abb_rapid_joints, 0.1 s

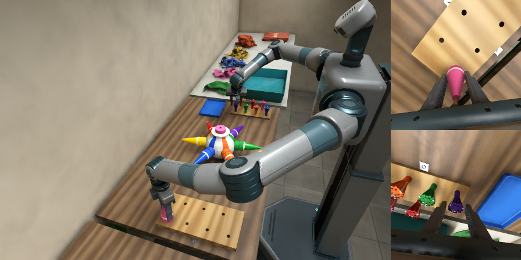R joints 81 55 -105 110 -121 93 -40, 560 -440 76, 8 -46 -88, 99 17 0, 48. L joints 88 55 -111 76 -85 68 -110, 649 495 65, 0 0 -100, -76 65 0, 45. Torso joints 755. Base. Camera 285 1012 930, 31 -75 -59, -94 -34 -5
T_ROB_R: MoveAbsJ [81.2,54.9,-104.5,109.5,-121.0,92.5,-39.9], vmax, fine, tool0;
T_ROB_R: g_MoveTo 48.3;
T_ROB_L: MoveAbsJ [88.3,55.0,-111.2,76.2,-85.4,67.7,-109.8], vmax, fine, tool0;
T_ROB_L: g_MoveTo 45.5;
Set_torso [755.2];
Set_base [0.0,0.0,0.0];

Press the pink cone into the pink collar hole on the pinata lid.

T_ROB_R: MoveAbsJ [81.1,54.9,-104.5,109.5,-121.0,92.5,-39.9], vmax, fine, tool0;
T_ROB_L: MoveAbsJ [90.0,55.6,-110.8,77.2,-85.2,69.5,-109.5], vmax, fine, tool0;
T_ROB_L: g_MoveTo 42.9;
Set_base [0.0,-0.1,0.0];
